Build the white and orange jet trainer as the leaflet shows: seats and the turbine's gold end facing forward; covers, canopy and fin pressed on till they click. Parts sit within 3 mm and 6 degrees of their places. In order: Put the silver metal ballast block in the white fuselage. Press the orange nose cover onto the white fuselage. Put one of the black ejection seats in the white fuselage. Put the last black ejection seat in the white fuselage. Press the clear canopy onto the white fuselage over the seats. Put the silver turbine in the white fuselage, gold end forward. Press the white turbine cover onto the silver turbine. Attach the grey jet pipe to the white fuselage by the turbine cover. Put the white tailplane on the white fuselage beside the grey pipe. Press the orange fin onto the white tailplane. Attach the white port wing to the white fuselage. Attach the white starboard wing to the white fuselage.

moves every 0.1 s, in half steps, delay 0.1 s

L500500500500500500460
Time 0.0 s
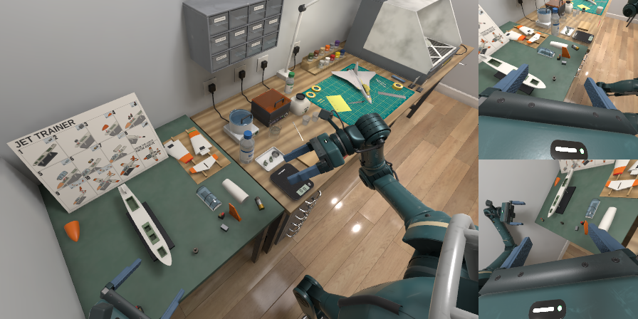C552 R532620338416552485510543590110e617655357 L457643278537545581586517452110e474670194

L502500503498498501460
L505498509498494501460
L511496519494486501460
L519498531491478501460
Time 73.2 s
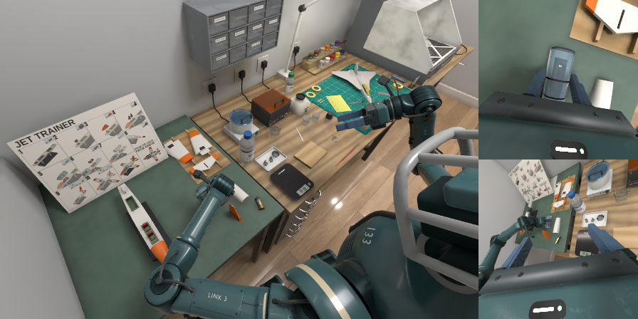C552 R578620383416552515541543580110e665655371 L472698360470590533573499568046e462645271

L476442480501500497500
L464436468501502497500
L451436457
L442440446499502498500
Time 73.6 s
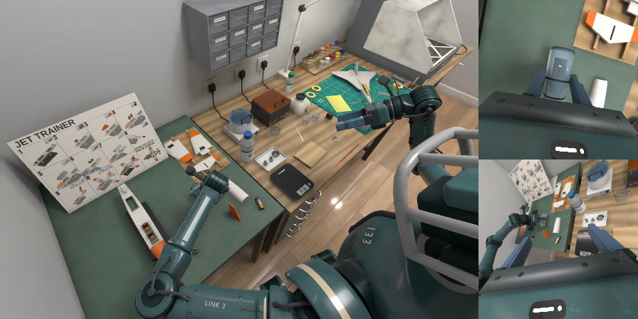C552 R578620383416552515541543580110e665655371 L468687356471590534573498568046e460640265

L436448441501502497500
L434456437501502497500
L431464437499502498500
L428468436499502498500
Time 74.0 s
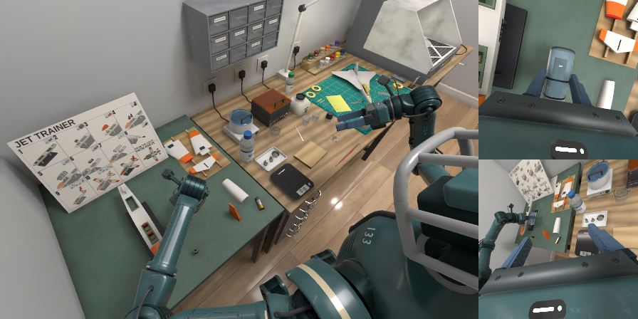C552 R578620383416552515541543580110e665655371 L455676343473590534574497567046e459633250

L427474434501504497500
L425480431
L427488430
L429494433499502498500
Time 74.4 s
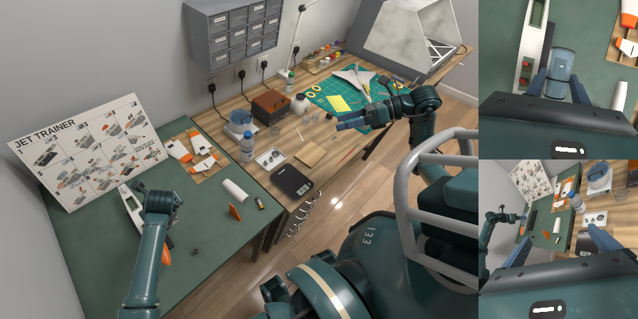C552 R578620383416552515541543580110e665655371 L439670329475590535576496565046e461627235

L435502439
L446508449
L461510463500502500500
L475508478
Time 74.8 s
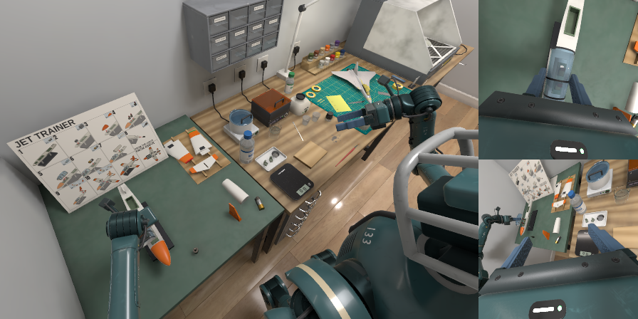C552 R578620383416552515541543580110e665655371 L427670317476591535576495564046e464624226

L489504490500500500500
hold
L500500500
hold
hold
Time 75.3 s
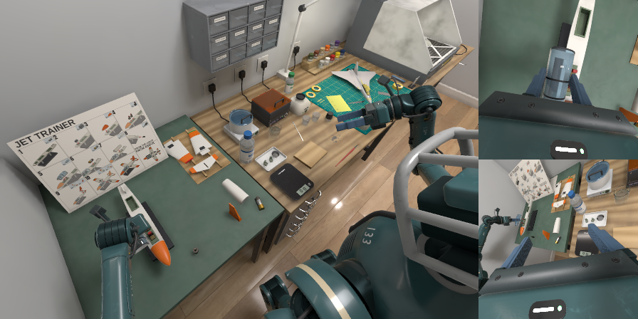C552 R578620383416552515541543580110e665655371 L422671313476591535577495564046e465623225

hold
L510500508
L519500516502500499500
L525500522503502501500
L528500523
